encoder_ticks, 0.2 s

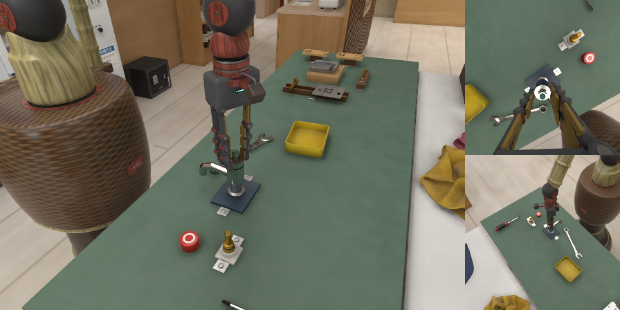R joints 4 8 36 104 0 32 -146, 502 -33 933, 0 0 -100, -62 -78 0, 34. Torso joints 256. Camera 695 -522 1302, -31 76 -58, 94 35 -4
2095,2141,2452,3237,2050,2409,389,34,256

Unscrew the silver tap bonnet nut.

2095,2142,2452,3235,2049,2410,180,46,256
